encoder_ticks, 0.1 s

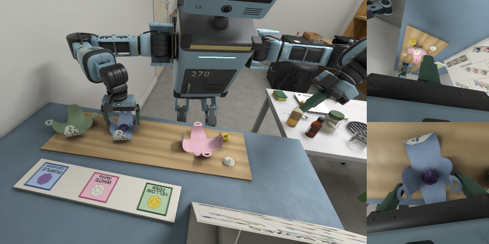R joints 142 91 -115 130 -92 89 40, 349 -412 52, -1 0 -100, 0 -100 0, 110. L joints 127 59 -81 100 123 -81 -46, 501 223 220, 0 -58 -82, 100 -1 1, 0. Torso joints 382. Base. Camera 923 -263 534, -75 14 -64, 12 99 7
3660,3078,736,3531,1005,3056,2504,110,3492,2718,1132,3191,3442,1131,1522,0,382,0,0,2048

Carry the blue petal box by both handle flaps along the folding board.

3639,3083,725,3525,982,3032,2495,100,3491,2718,1132,3191,3443,1132,1522,0,382,0,0,2048
